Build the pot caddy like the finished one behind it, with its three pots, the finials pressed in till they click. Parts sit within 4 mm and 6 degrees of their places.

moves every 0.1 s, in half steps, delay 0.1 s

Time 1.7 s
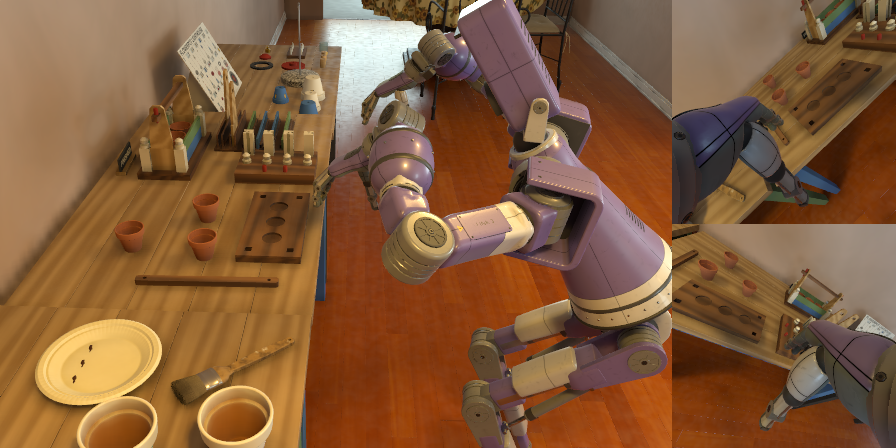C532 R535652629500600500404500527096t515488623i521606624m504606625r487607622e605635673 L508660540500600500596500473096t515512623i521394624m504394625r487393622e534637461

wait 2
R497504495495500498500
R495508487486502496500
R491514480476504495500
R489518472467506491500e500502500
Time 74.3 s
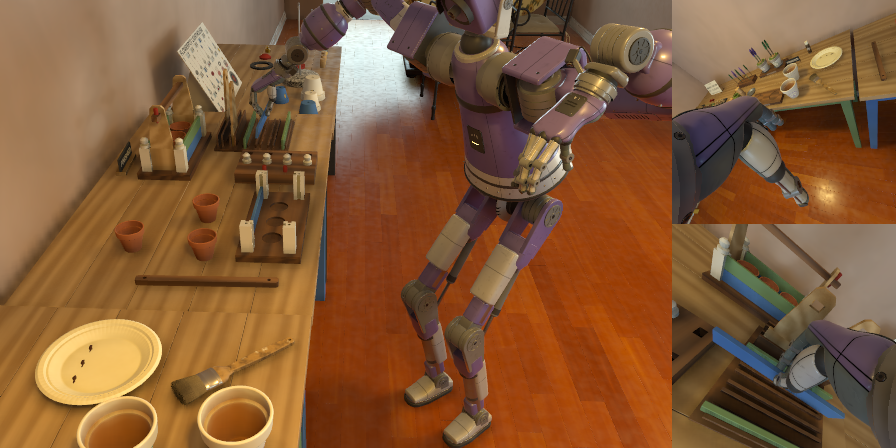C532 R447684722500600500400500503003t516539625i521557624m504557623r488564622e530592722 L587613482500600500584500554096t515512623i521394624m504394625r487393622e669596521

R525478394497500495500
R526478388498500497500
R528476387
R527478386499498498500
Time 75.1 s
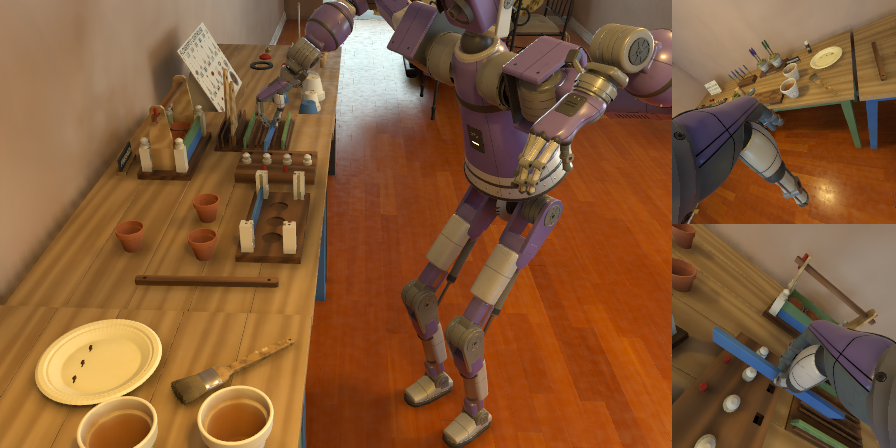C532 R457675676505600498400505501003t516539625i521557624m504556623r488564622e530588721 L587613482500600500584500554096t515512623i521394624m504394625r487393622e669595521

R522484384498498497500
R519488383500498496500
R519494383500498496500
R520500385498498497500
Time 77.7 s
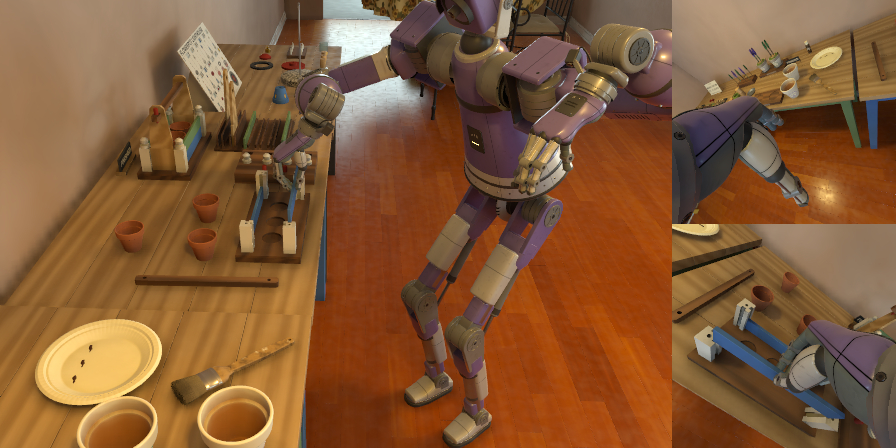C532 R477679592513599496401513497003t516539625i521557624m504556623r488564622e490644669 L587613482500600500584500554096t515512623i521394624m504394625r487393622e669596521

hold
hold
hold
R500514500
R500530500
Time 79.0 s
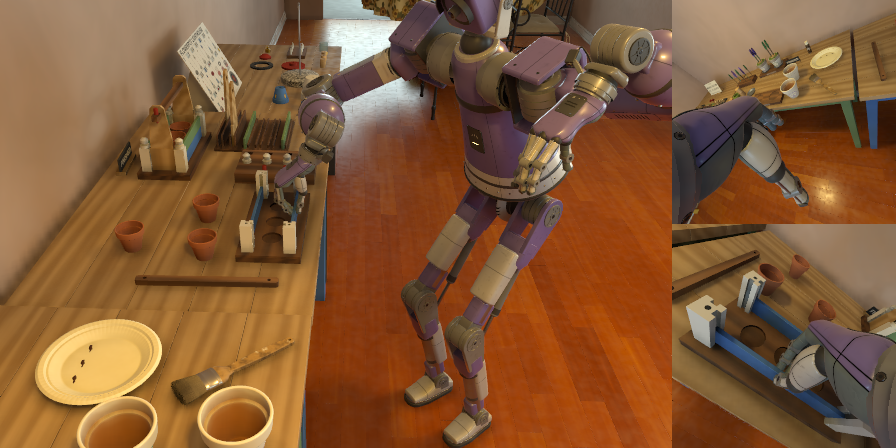C532 R477696592513599496401513497003t516539625i521557624m504556623r488564622e493650670 L587613482500600500584500554096t515512623i521394624m504394625r487393622e669596521

hold
hold
Rt499499499i500504500m500504500
Rt499495499i499504500m501504500
Rt500496498i498504500m501504499
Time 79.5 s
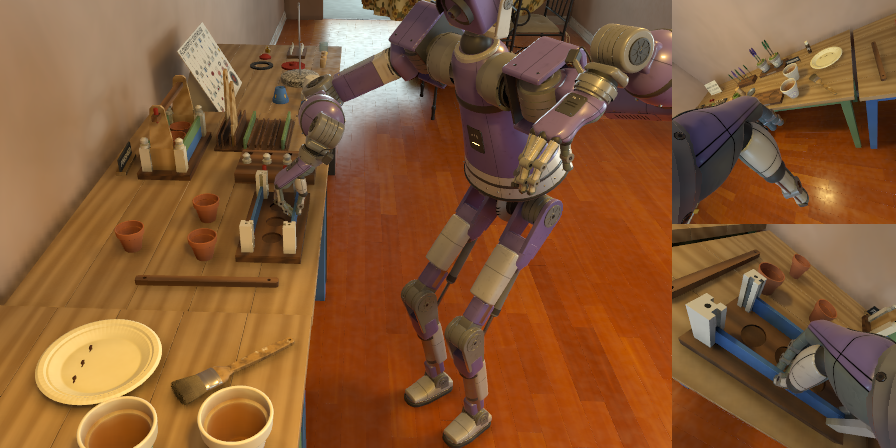C532 R477697592513599496401512497003t516539625i521558624m504557623r488564622e494651671 L587613482500600500584500554096t515512623i521394624m504394625r487393622e669596521

Rt501495498i498504499m501504499
Rt499491500i500504500m500505500
Rt498493501i501505500m499506502
Rt497496501i502503501m499504502
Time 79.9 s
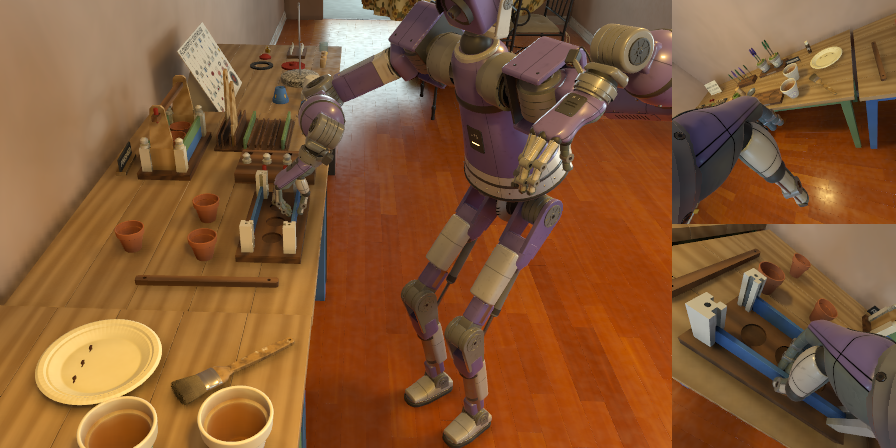C532 R477697592513599496401513497015t516533623i519563624m505563622r488564622e494651671 L587613482500600500584500554096t515512623i521394624m504394625r487393622e669596521

Rt498500501m499501502
Ri501500501m499500502
hold
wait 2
R500480500t502496500i500502500m500502500r500504500
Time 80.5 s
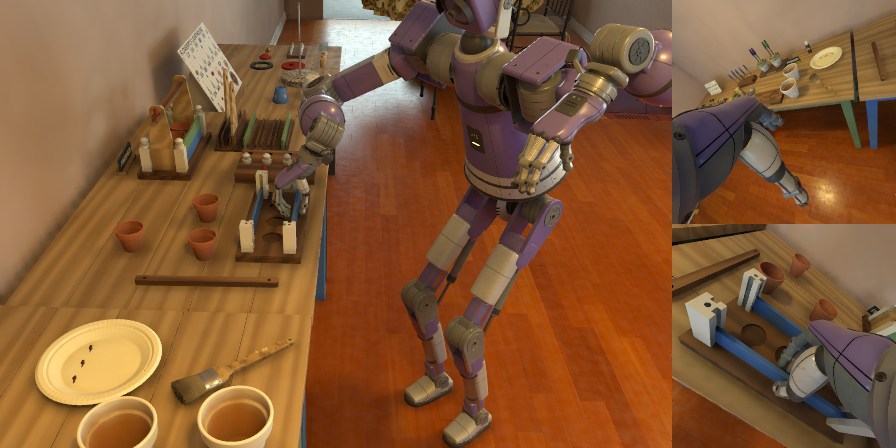C532 R477697592513599496401513497022t513529624i521566625m504566626r488564622e494651671 L587613482500600500584500554096t515512623i521394624m504394625r487393622e669596521

R499462498t502490500i500508500m500508500r500510500
R487456494501500502500t501485500i500513500m500513500r500511500
R474464487501498502500t500483500i500517500m500517500r500513500
R447472472502496503500t500482500i500518500m500518500r500515500
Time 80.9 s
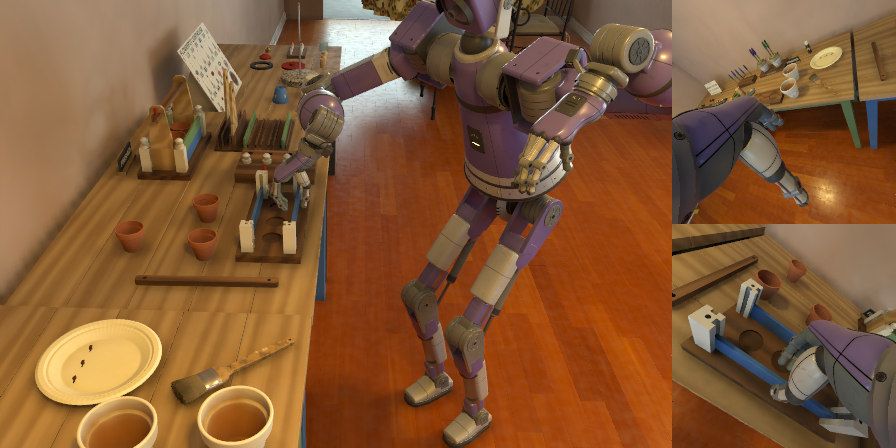C532 R476691592512599496401512497037t515521624i521573625m504573626r488573622e492649670 L587613482500600500584500554096t515512623i521394624m504394625r487393622e669596521

R424474460501496506500t500482500i500518500m500518500r500518500
R405476455501496506500t500485500i500514500m500514500r500518500e482476455
R396478455501494506500e482472453
R391480458502494508500e483472450
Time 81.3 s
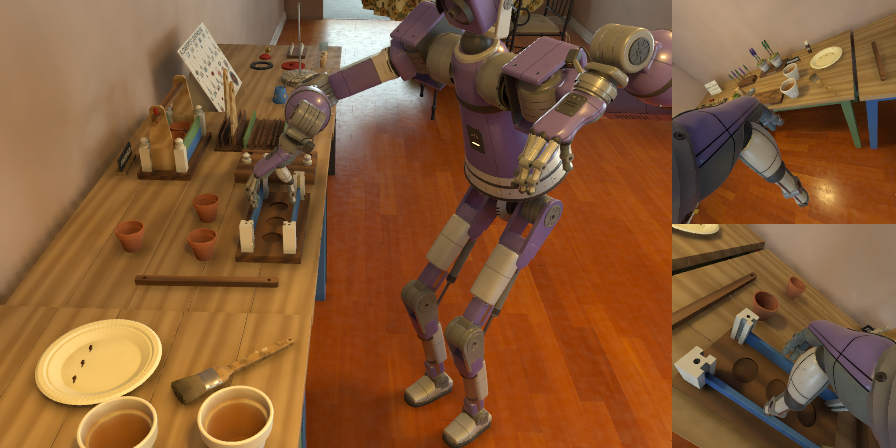C532 R462686585509600498401509495080t515499624i521595626m504595626r487593622e489645662 L587613482500600500584500554096t515512623i521394624m504394625r487393622e669596521

R391486458500494509500
R393494450500494509500
R402502441500494509500
R417514430500494509500
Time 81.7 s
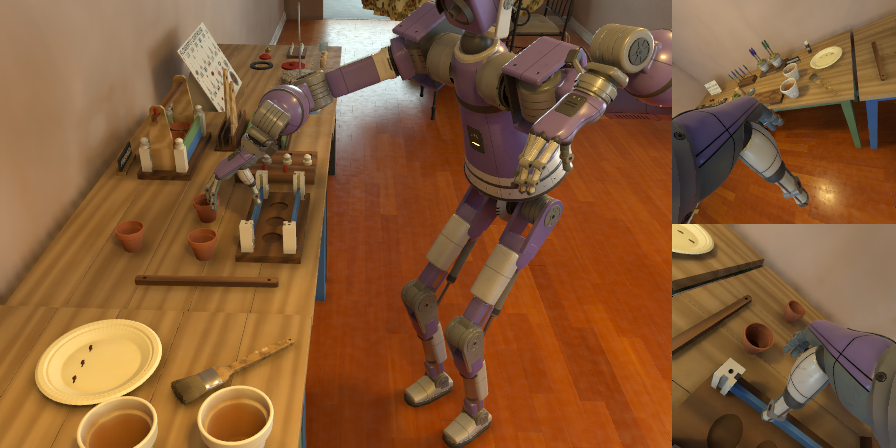C532 R440683576505600499401505490088t515495624i521598625m504598626r487599622e486641650 L587613482500600500584500554096t515512623i521394624m504394625r487393622e669596521

R440524431500496509500
R464528445
R481526462500498504500
R490516483
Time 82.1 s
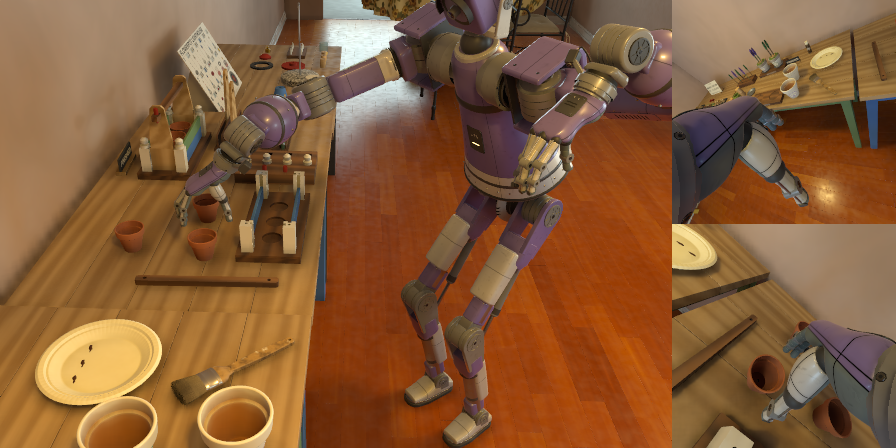C532 R427687562502600500401502487088t515495624i521598625m504598626r487599622e489638631 L587613481500600500584500554096t515512623i521394624m504394625r487393622e669596521

hold
hold
hold
R501516497498500501500
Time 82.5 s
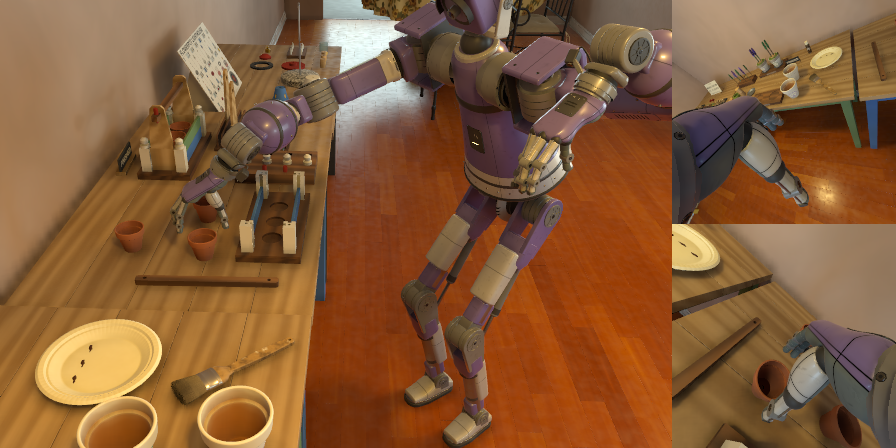C532 R425689560500600500401500487088t515495624i521598625m504598626r487599622e490638628 L587613482500600500584500554096t515512623i521394624m504394625r487393622e669596521

R501532497
R501538497
R500530500
R502520499
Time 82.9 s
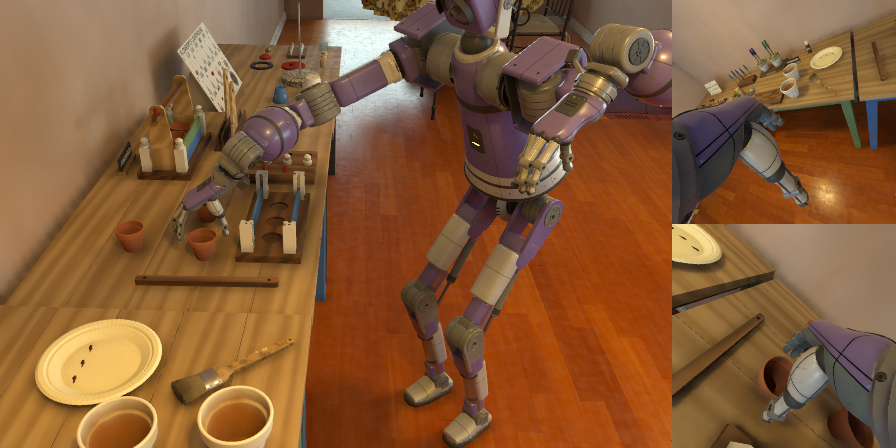C532 R425694560500600500401500486088t515495624i521598625m504598626r487599622e491640627 L587613482500600500584500554096t515512623i521394624m504394625r487393622e669596521

hold
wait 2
Rt502510500i500493501m500491500
Rt503521502i501490501
Rt501518502i503490501m499492500
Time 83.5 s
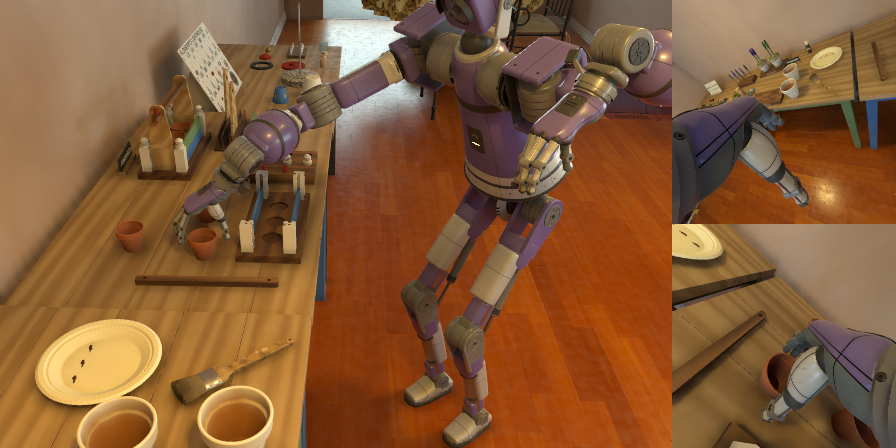C532 R425696560500600500401500487085t515497625i521597626m504597626r487599622e491641627 L587613482500600500584500554096t515512623i521394624m504394625r487393622e669596521

Rt501518501i502490501m499491499
Rt501518499i501490500m499491499
Rt501518499i500490500m499491499
Rt500518499i501490500m500491499
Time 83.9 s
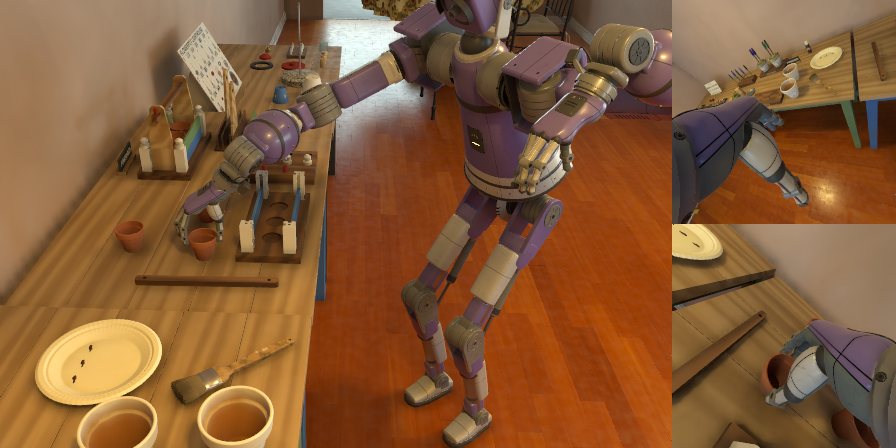C532 R425696560500600500401500487059t517513626i524587627m502588625r487599622e491641627 L587613482500600500584500554096t515512623i521394624m504394625r487393622e669596521

hold
hold
R500486500
R500472500e492484507
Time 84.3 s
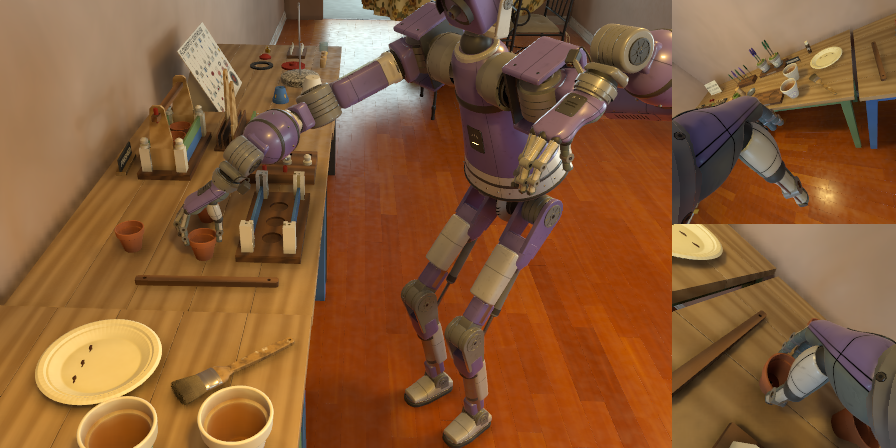C532 R425696560500600500401500487058t517514627i525586627m502588625r487599622e491641627 L587613482500600500584500554096t515512623i521394624m504394625r487393622e669596521

R498466501e491480508
R498474501
R500486500
hold
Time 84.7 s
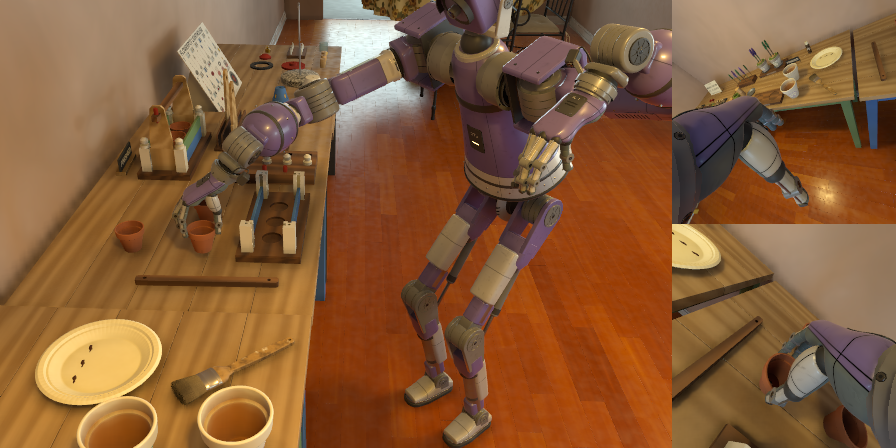C532 R425690560500600500401500487058t517514627i525586627m502588625r487599622e490638628 L587613482500600500584500554096t515512623i521394624m504394625r487393622e669595521

hold
hold
R510486510
R523474524500502500500
R542464541500506500500
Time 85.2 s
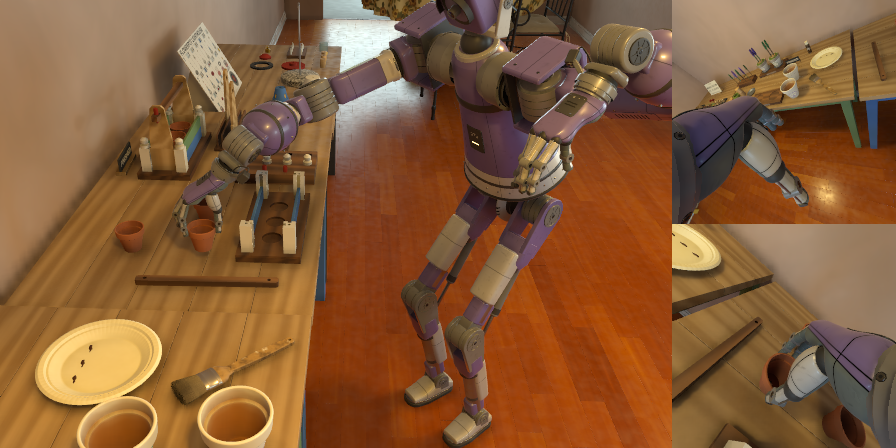C532 R426689560500600500401500487058t517514627i525586627m502588625r487599622e489638629 L587613481500600500584500554096t515512623i521394624m504394625r487393622e669596521

R559460552499508498500
R573460560501510497500
R584460563501510497500e492502578
R590468562501510497500e497502571
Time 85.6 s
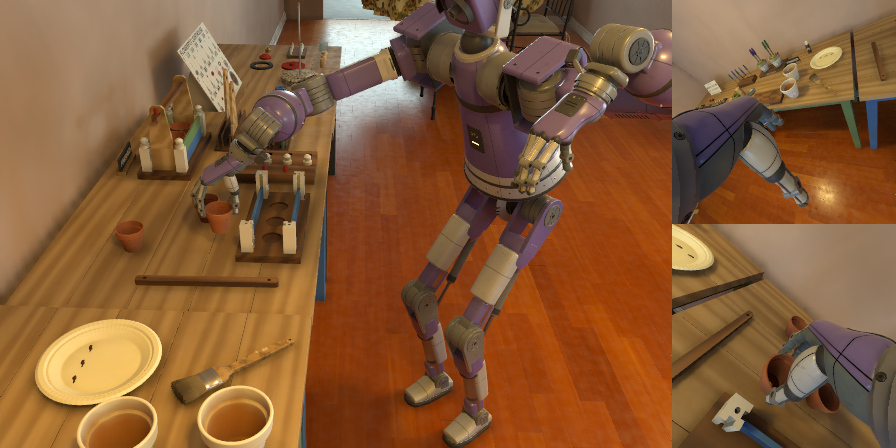C532 R437681570500600499400500492058t517514627i525586627m502588625r487599622e487640644 L587613482500600500584500554096t515512623i521394624m504394625r487393622e669596521

R590478562501510497500e502504564
R589498564501512497500e508514560
R582520564501512497500e512520558
R567546557502510496500
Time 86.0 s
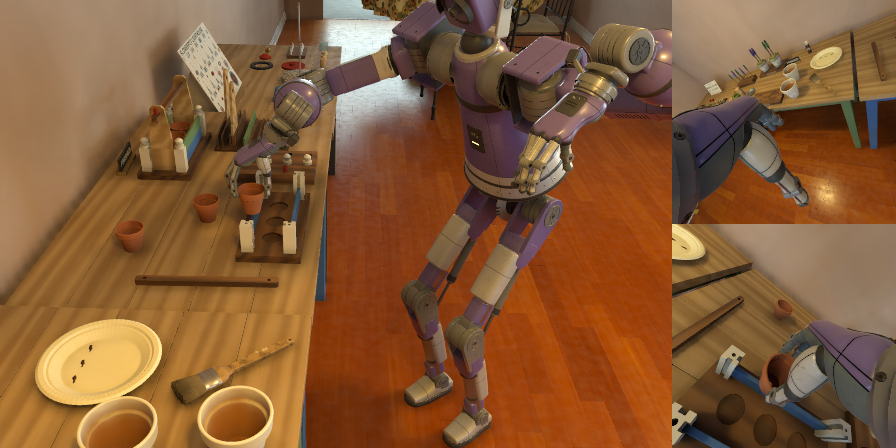C532 R455677583500600499400500499058t517514627i525586627m502588625r487599622e487641658 L587613482500600500584500554096t515512623i521394624m504394625r487393622e669595521

R544560544502506496500
R521556525
R509540511
R502522503
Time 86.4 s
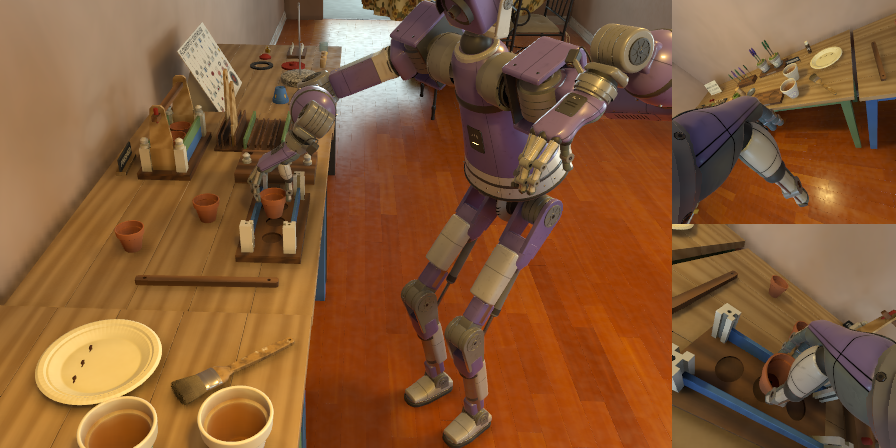C532 R465687592501600499400501504058t517514627i525586627m502588625r487599622e490647667 L587613482500600500584500554096t515512623i521394624m504394625r487393622e669596521

hold
R500500500
hold
R500500500
R500506500
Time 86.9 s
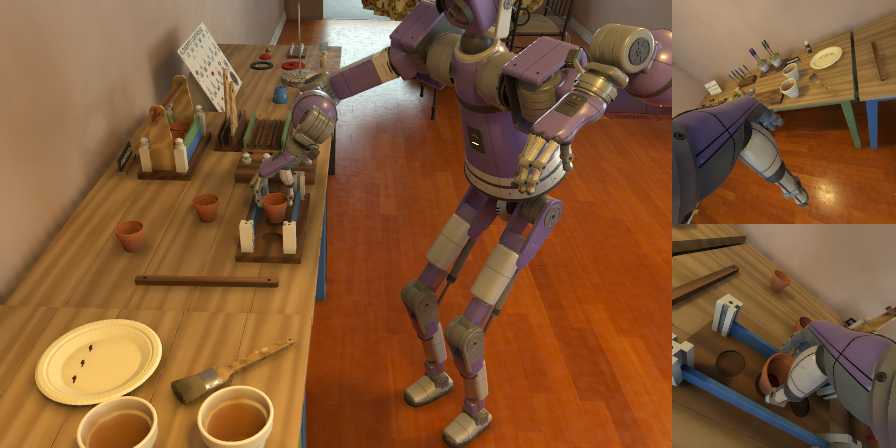C532 R465690592502600500400502504058t517514627i525586627m502588625r487599622e491648667 L587613482500600500584500554096t515512623i521394624m504394625r487393622e669596521

R502512499498502501500
R502514499
R502514499
R500510500
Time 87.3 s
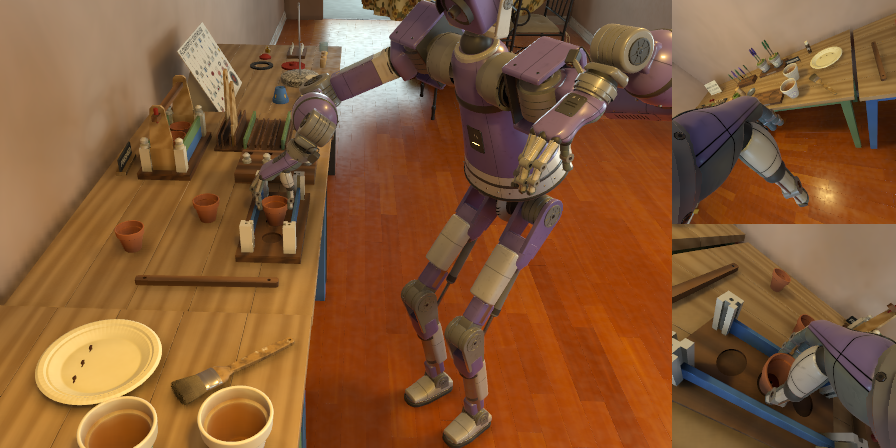C532 R465692592501600499400501505058t517514627i525586627m502588625r487599622e492649667 L587613482500600500584500554096t515512623i521394624m504394625r487393622e669596521

hold
hold
Rt498490498i500506500m500509500
Rt498491498i500508499
Rt497491498i500509499m500509500
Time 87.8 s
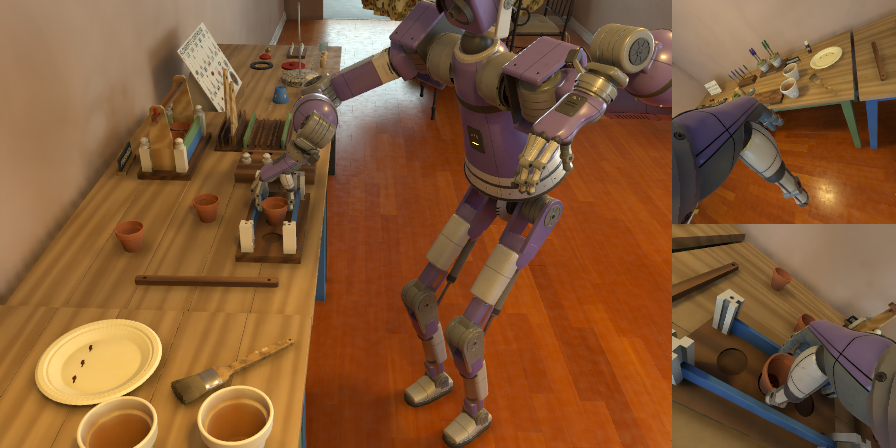C532 R465693592501600499400501505063t516512626i526588627m502591626r487599622e492649667 L587613482500600500584500554096t515512623i521394624m504394625r487393622e669596521

Rt498488498i499507499m500506500
Ri497502500m501502500
Rt500495500i497500500m502500500
Ri497499500m502498500
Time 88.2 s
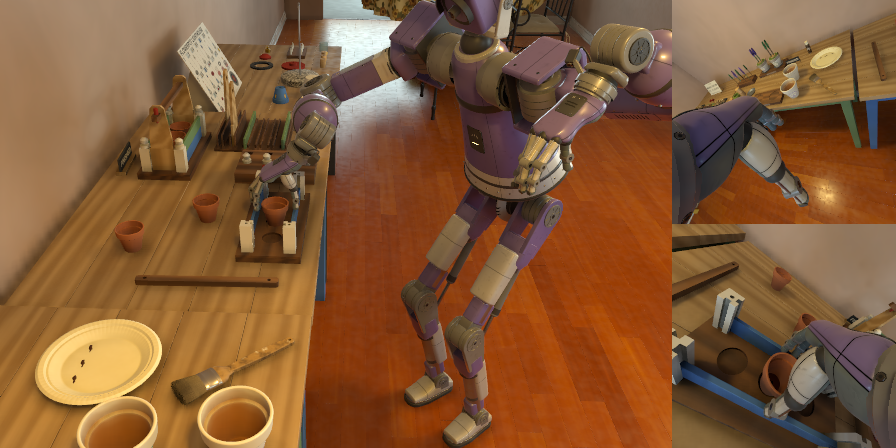C532 R465693592501600499400501505083t514499624i524595626m502599626r487599622e492649667 L587613482500600500584500554096t515512623i521394624m504394625r487393622e669596521

hold
hold
R500486500
R500472500
R497460499
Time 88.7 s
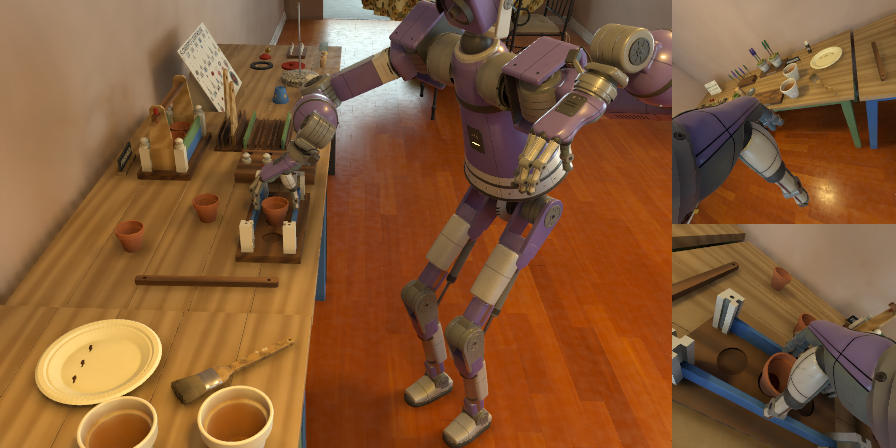C532 R465692592501600499400501505082t514499625i522595626m504597626r487599622e492649667 L587613482500600500584500554096t515512623i521394624m504394625r487393622e669596521

R496458500e488478500
R487460501500498500500
R478466501
R474482499500498500500
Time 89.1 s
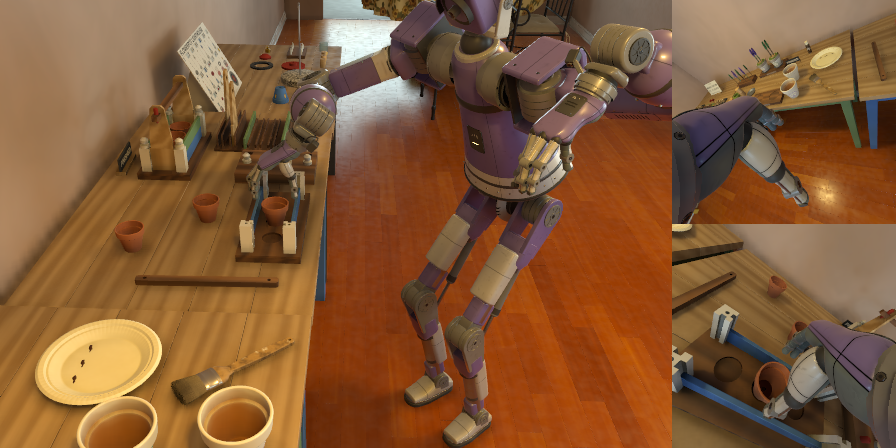C532 R464684592501600499400501504082t514499625i521595626m504597626r487599622e490645667 L587613482500600500584500554096t515512623i521394624m504394625r487393622e669596521

R477496497500498500500
R486504496
R495502498
hold
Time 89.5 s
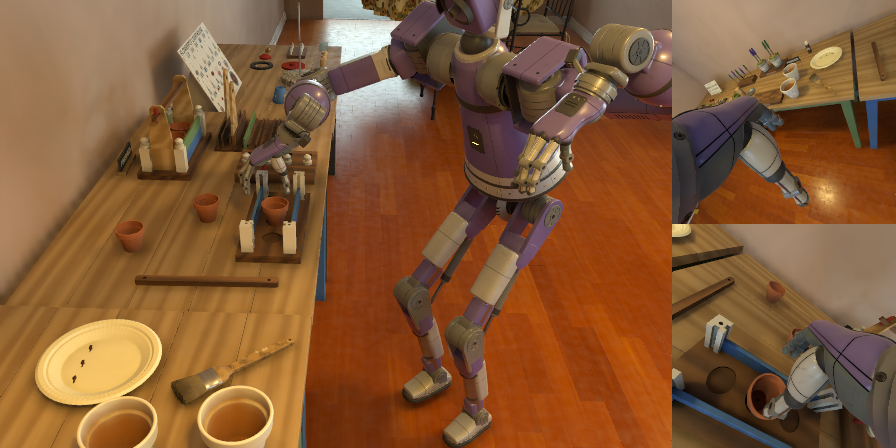C532 R460682592501600499400501503082t514499625i521595626m504597626r487599622e489644667 L587613482500600500584500554096t515512623i521394624m504394625r487393622e669596521

hold
B504500500
B515499501
B531498502
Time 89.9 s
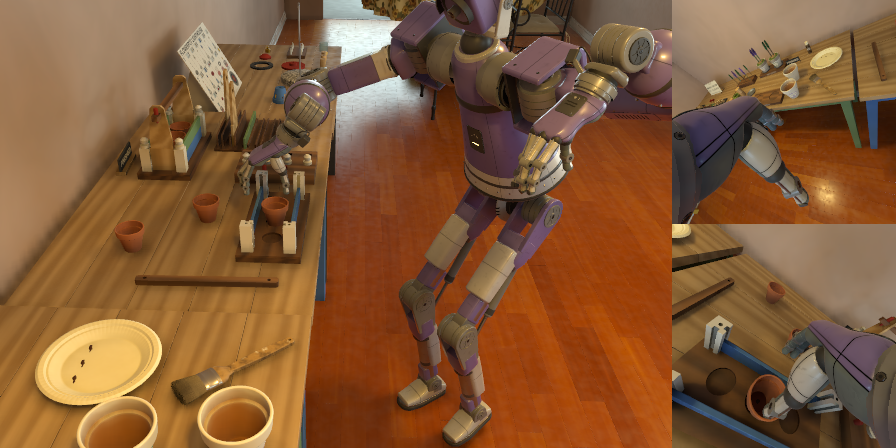C532 R459682592501600499400501503082t514499625i521595626m504597626r487599622e489644667 L587613481500600500584500554096t515512623i521394624m504394625r487393622e669596521

B547497504
B555497504
B557496504
B550497504
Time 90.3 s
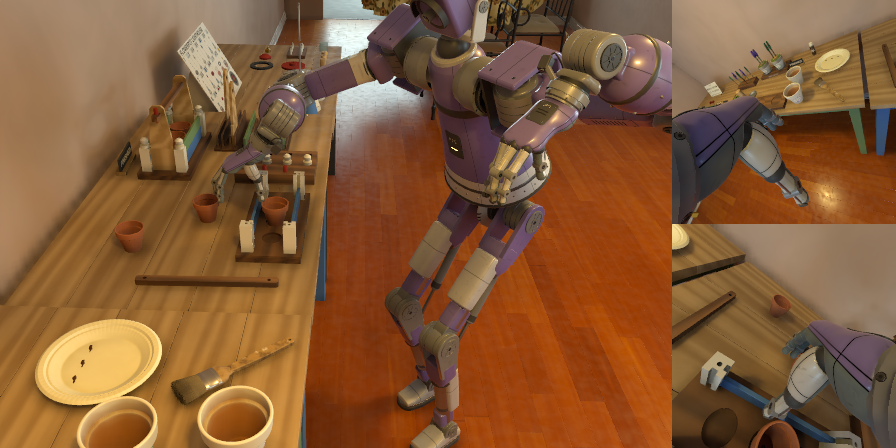C532 R442682581501600499400501502082t514499625i521595626m504597626r487599622e474644658 L571613472500600500584500555096t515512623i521394624m504394625r487393622e656596514

B539497503
B523499502
hold
hold
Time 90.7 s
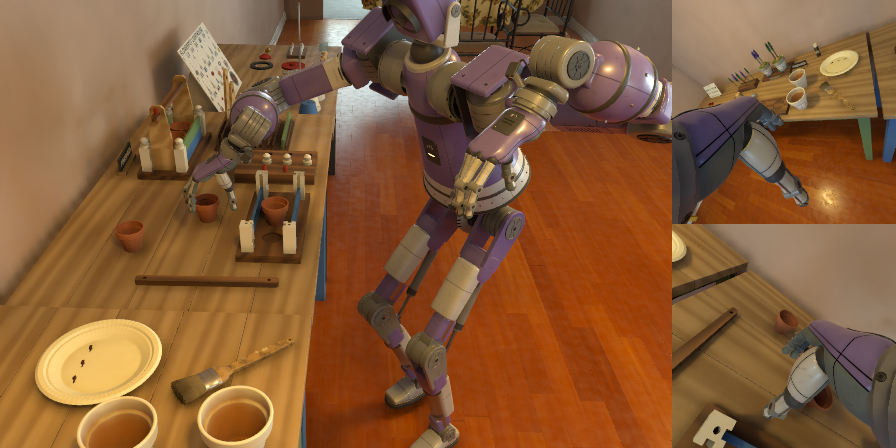C532 R430683572502600499400502501082t514499625i521595626m504597626r487599622e459644648 L558613464501600501583499556096t515512623i521394624m504394625r487393622e641596506

hold
hold
hold
hold
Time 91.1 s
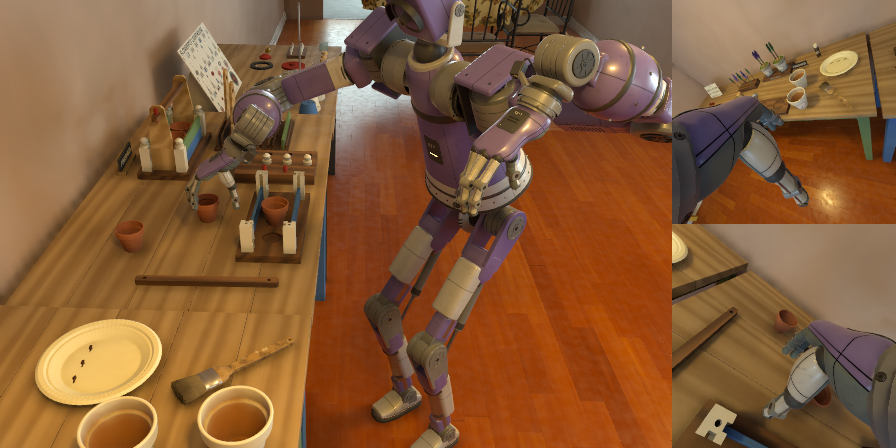C532 R431682573501600499400501501082t514499625i521595626m504597626r487599622e459644648 L560613465500600500583500556096t515512623i521394624m504394625r487393622e642596506

hold
R482496501t501496500i500504500m500501500
R458496499500496500500
R430500498500492500500
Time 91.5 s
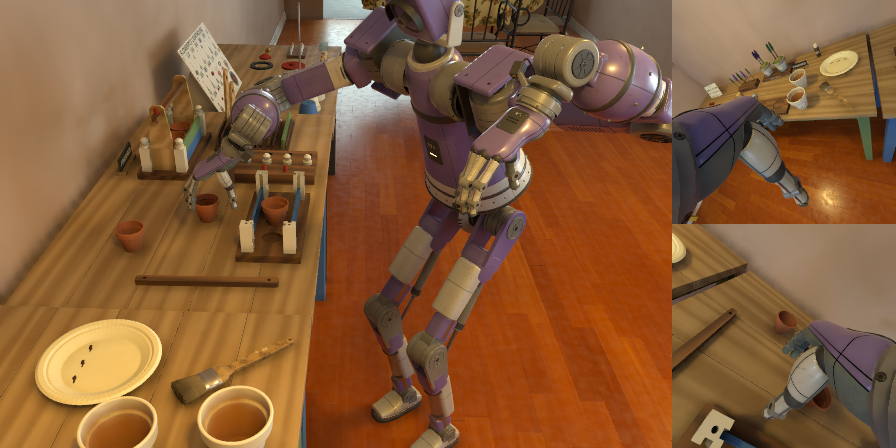C532 R429682573501600499400501501085t515497625i522597626m504597626r487599622e459643648 L560613465500600500583500556096t515512623i521394624m504394625r487393622e642596506

R411506497501490502500
R397510496501488502500
R391514495501486502500
R388516492499488503500e491486468
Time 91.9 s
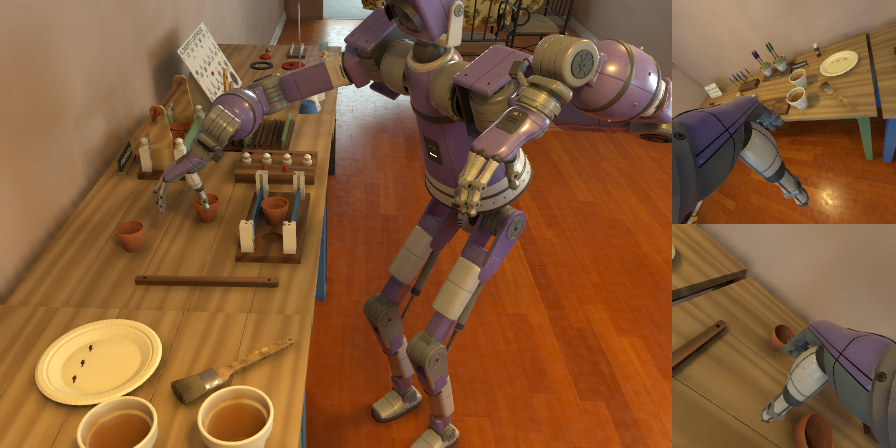C532 R410683572501600500400502493088t515495625i522599626m504598626r487599622e458641646 L560613465500600500583500556096t515512623i521394624m504394625r487393622e642596506

R387516488499490503500e489484453
R398514487499494503500
R411514486
R432514490
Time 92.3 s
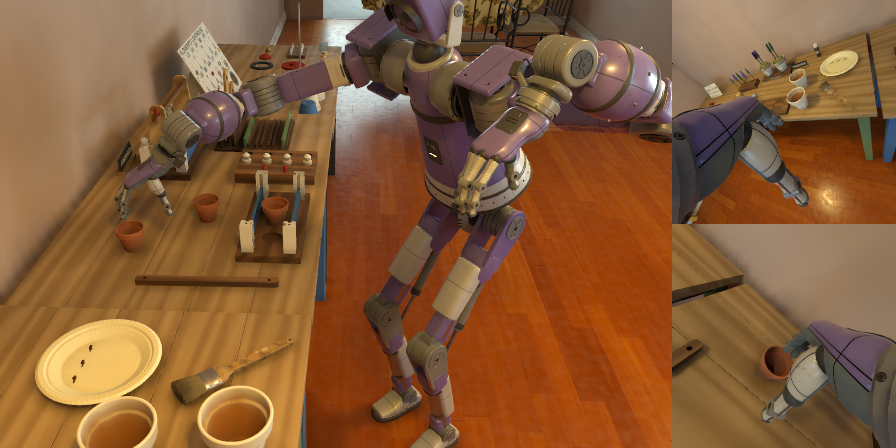C532 R389686570501600500401501487088t515495625i522599626m504598626r487599622e456639637 L560613465500600500583500556096t515512623i521394624m504394625r487393622e642596506

R455514493
R478508498
hold
R500500500
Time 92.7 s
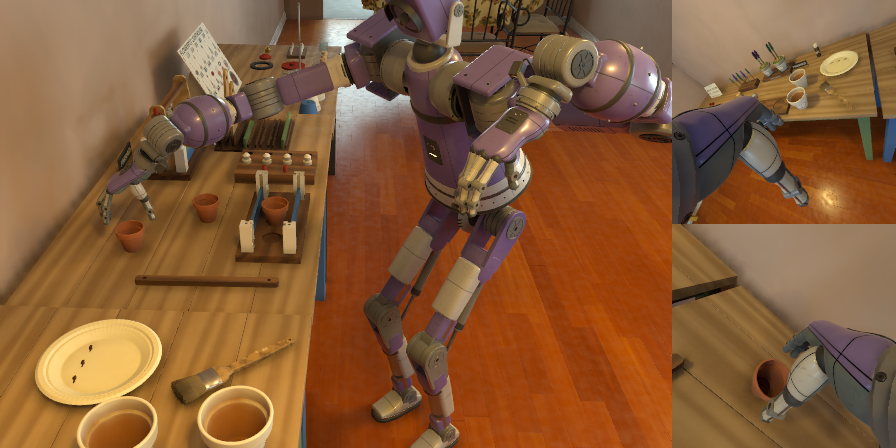C532 R381688569501600500401501487088t515495625i522599626m504598626r487599622e456637628 L560613465500600500583500556096t515512623i521394624m504394625r487393622e642596506

hold
R499504498
R500518496
R501532493500498500500
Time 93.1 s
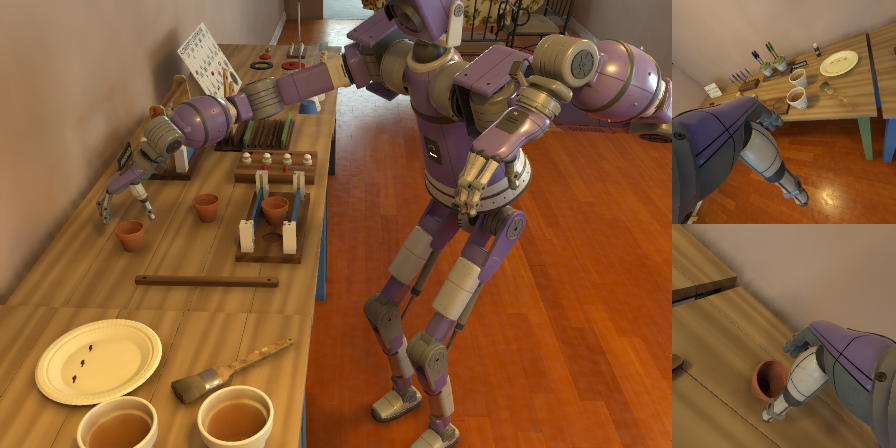C532 R380689569500600500401500487088t515495625i522599626m504598626r487599622e456637628 L560613465500600500583500556096t515512623i521394624m504394625r487393622e642596506

R500538496
R499532498
R500520500
hold
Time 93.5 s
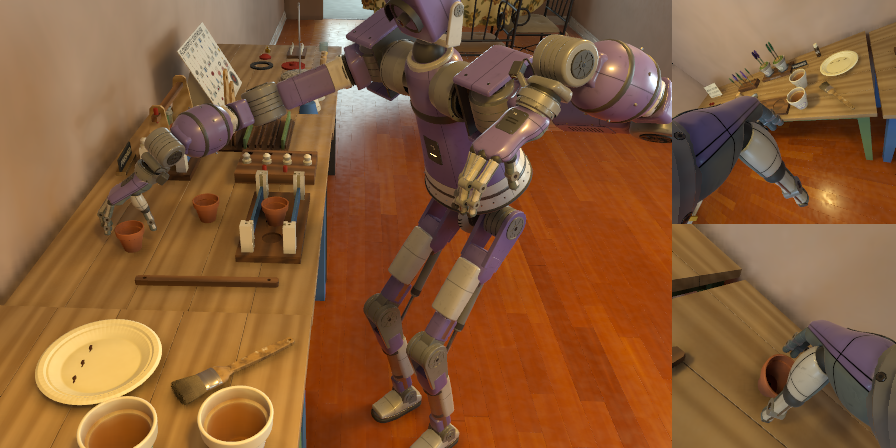C532 R380696568500600500401500486088t515495625i522599626m504598626r487599622e457640626 L560613465500600500583500556096t515512623i521394624m504394625r487393622e642596506

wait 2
Rt501506500i500497500m500491500
Rt502518502i501490502m499491500
Rt501519503i503490502m498493501
Rt501519501i502490501m499491499
